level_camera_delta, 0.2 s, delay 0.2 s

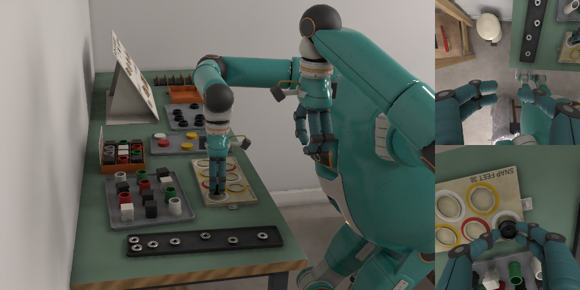R 7 605 1130, -1 100 -1, 4 -1 -100, 24, tips 0 -20 145, 12 21 146, -12 20 146. L 181 384 869, 0 100 0, -19 0 98, 29, tips 0 24 129, 12 -22 131, -12 -22 131. Base. Camera 651, 1 40 92, 100 -2 0

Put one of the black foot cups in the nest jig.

R501510504500500500485t500510497i500491498m500492497 L500500500500500500499t500500500i500500500m500500500 B500500500
